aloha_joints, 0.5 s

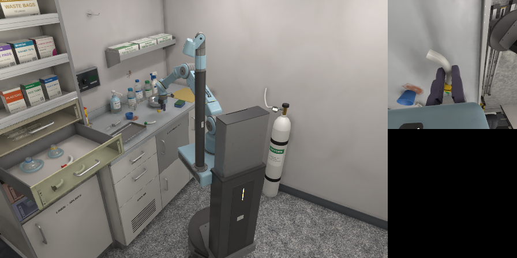R joints -1 52 16 78 -32 62 -117, 664 107 954, -1 0 -100, -86 -51 1, 14. Torso joints 580. Base. Camera -1087 747 1840, 77 -40 -50, -46 -89 -1
[-0.018, 0.904, 0.281, 1.359, -0.563, 1.087, -2.038, 0.19, 0.580, 0.000, 0.000, 0.000]

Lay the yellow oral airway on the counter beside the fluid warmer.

[-0.006, 1.008, 0.270, 1.316, -0.566, 1.011, -2.028, 0.00, 0.580, 0.000, 0.000, 0.000]
